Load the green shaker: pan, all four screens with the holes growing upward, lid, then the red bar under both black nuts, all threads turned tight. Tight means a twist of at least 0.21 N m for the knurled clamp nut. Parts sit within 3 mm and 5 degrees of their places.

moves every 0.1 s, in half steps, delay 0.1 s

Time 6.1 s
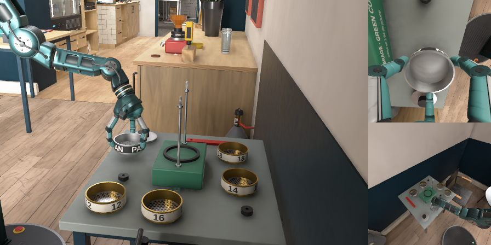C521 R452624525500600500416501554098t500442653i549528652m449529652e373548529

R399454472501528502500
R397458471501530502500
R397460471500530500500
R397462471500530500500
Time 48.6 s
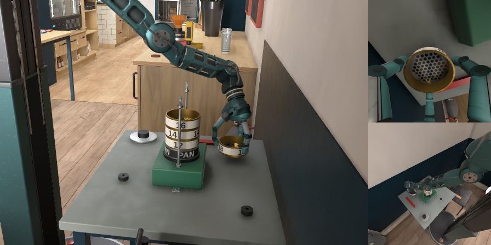C521 R543625531500600499450500587098t500441653i549529652m451528653e477538531

R500462500e500460500
R500468500e504456500
R500482500e512456504
R500494500i478486497m520487498e510472503
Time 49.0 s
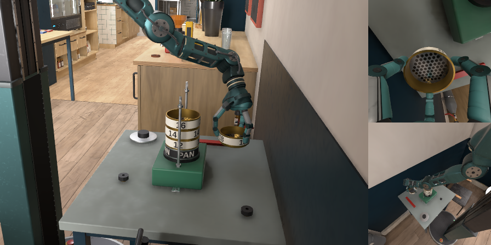C521 R543617531500600500450500587098t500441653i549529652m451528653e477530531

Ri478486497m520487498e503492501
Ri478486497m520487497
Ri478486497m520486497
R500498500i478486497m520486497
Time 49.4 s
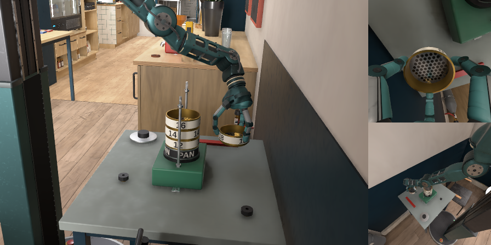C521 R543616531500600500450500587098t500441653i549529652m451529653e478527531

R500484500i478486497m520486498
R499466498i479486497m520486498
R493442494500498500500i479486497m520486497
R488426490500496500500i479486497m520486497
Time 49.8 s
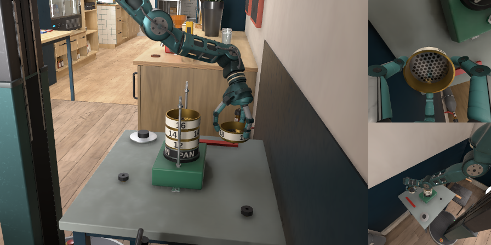C521 R543612531500600499450500587098t500441653i550529652m451528653e475530530

R478416481500496500500i479486497m520486497
R470410471500494500500i479486497m520486497
R457412461500492500500i479486497m520486497
R450420453500490500500i479486497m520486497
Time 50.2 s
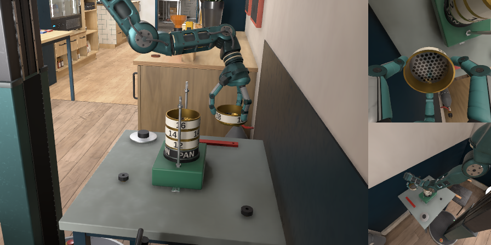C521 R537594526500600499447501585098t500441653i550529652m451528652e465539526

R444426449500490500500i479486497m520486497
R439430446500490500500i479485497m520486497
R435436448500490500500i479485497m520485497
R431442449500492500500i479485497m519485497
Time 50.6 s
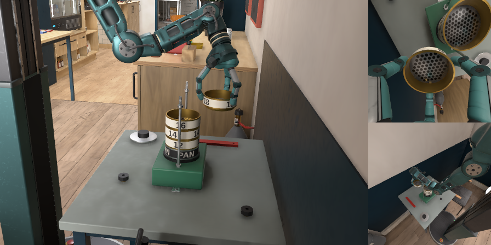C521 R525579516501600500440501580098t500441653i549529652m451528652e455546521

R424448452i479485497m519485497
R418456459i479485497m519485497
R418480469501516502500i479485497m519485497
R423512482501536502500i479485497m519485497
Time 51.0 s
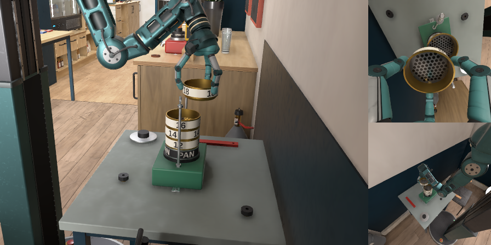C521 R510570507501600500438501579098t500441653i549529652m451528652e445550516

R443540492500540500500i479485497m519485497
R471556498498526501500i479485497m519485497
R492552501499512503500i479485497m519485497
R500538500i479485497m519485497
